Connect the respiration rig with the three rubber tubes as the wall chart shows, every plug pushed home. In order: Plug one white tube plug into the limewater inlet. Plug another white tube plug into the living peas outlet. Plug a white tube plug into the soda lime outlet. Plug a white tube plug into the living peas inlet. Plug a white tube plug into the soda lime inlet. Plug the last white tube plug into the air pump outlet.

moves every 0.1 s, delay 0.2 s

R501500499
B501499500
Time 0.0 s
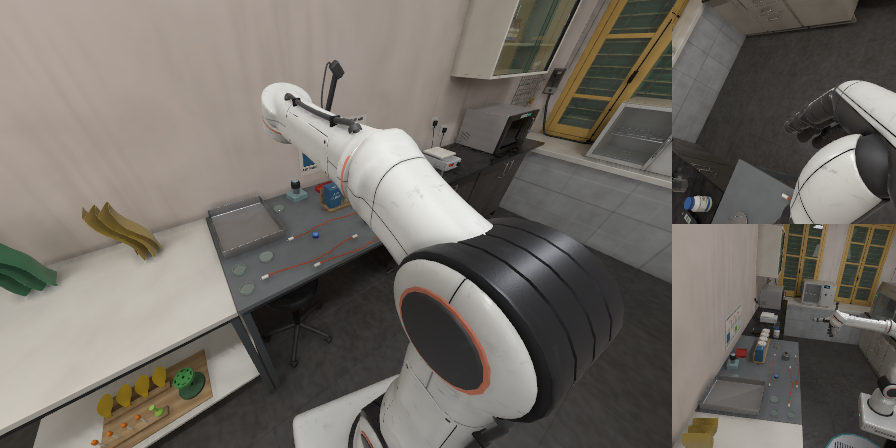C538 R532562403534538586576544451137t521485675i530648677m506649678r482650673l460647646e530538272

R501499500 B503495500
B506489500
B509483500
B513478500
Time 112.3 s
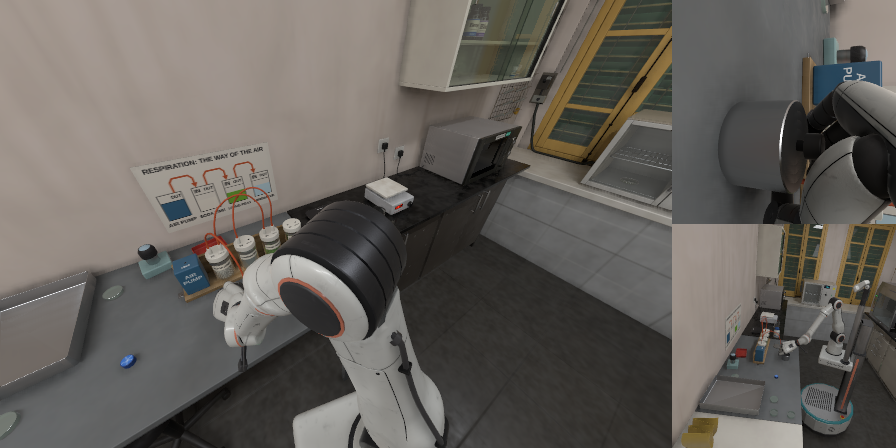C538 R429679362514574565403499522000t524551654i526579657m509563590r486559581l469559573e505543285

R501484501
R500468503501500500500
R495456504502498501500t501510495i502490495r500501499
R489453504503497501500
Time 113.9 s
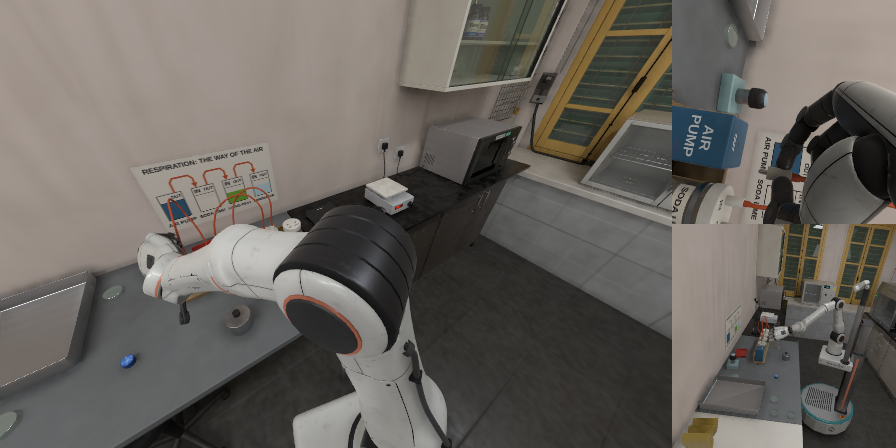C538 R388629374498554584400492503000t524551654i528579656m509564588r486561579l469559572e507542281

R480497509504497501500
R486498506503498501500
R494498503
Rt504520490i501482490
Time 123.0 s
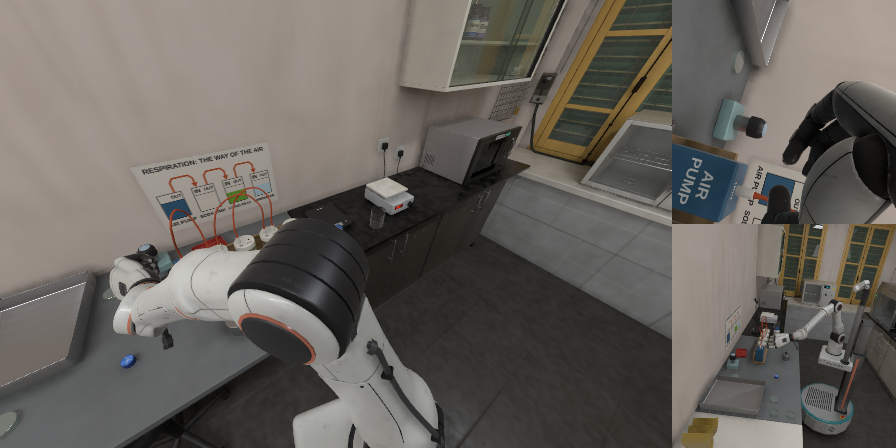C538 R379632359493545589400496495014t524541655i525591656m509562603r485559590l469556581e501544279

R515485479r500499502l501500502
R512487483
R509491488r500499501l501499501
R507494491
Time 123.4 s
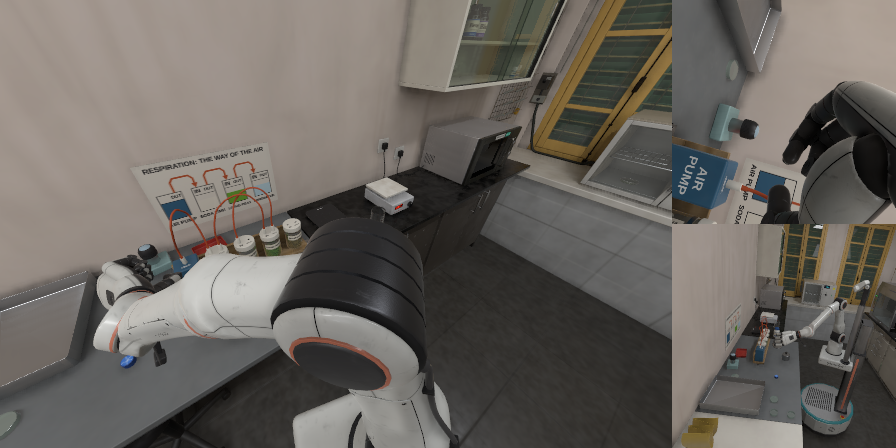C538 R384626350494546589400496495014t524542655i525591656m509562605r486558593l470556584e508541275

R504497496
R502498499
hold
hold
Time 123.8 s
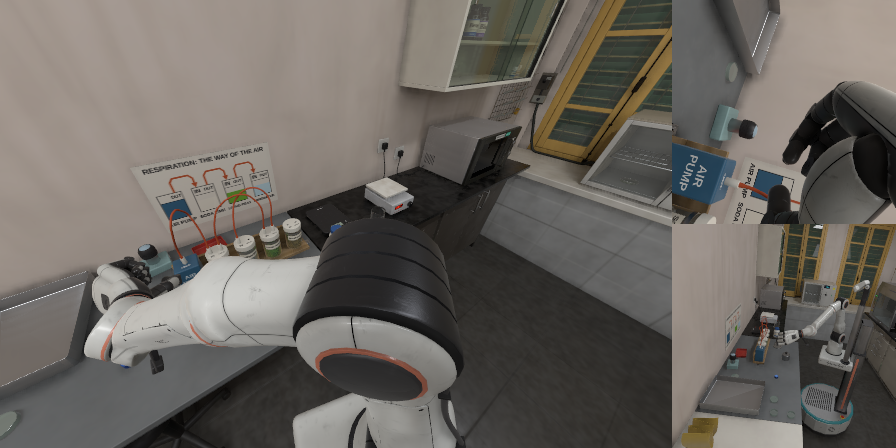C538 R386624347494546589400497495014t524542655i525591656m509562605r486557593l470555584e512540274

hold
hold
hold
hold
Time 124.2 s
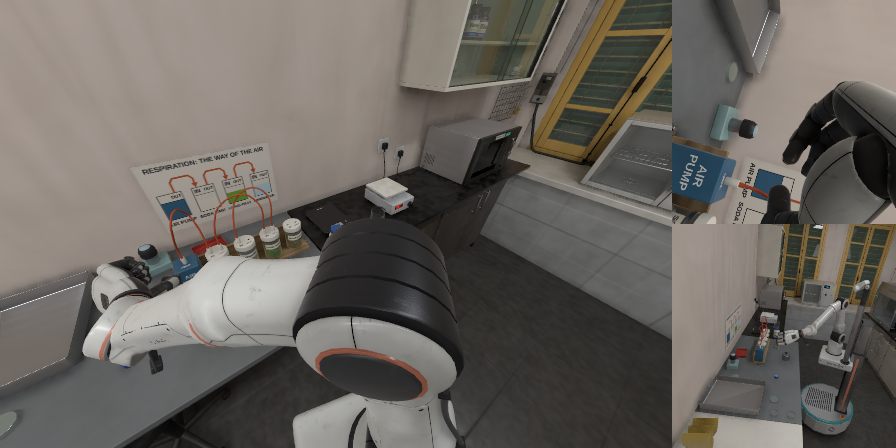C538 R386624347495546589400497496014t524542655i525591656m509562605r486557593l470555584e512540273

hold
hold
hold
hold
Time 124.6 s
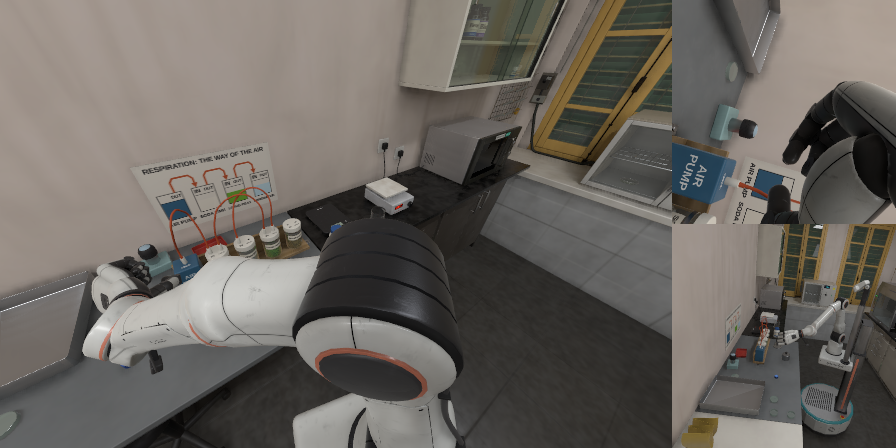C538 R386624347495546589400497496014t524542655i525591656m509562605r486557593l470555584e512540273

done
